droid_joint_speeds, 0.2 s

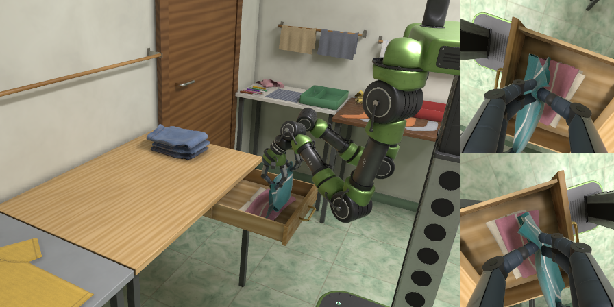R joints -15 -1 123 -15 -91 -158, 454 -146 868, -11 0 -99, -97 20 10, 0, tips 0 -6 141, 12 10 144, -12 10 144. L joints -31 5 116 -24 -95 -145, 455 42 868, -10 0 -99, 97 22 -10, 0, tips 0 6 141, 12 -8 144, -12 -7 144. Torso joints 582. Base. Camera -6 1398 1631, 40 -82 -41, -89 -46 5

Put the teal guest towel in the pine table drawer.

[-0.02, -0.10, -0.03, -0.01, 0.12, 0.05, 1.00, 0.000, 0.000, 0.000, 0.000, 0.000, 0.000, 0.000, 0.000, 0.000, -0.04, -0.09, -0.03, -0.01, 0.10, 0.08, 1.00, 0.000, 0.000, 0.000, 0.000, 0.000, 0.000, 0.000, 0.000, 0.000, 0.000, 0.000, 0.000, 0.00]
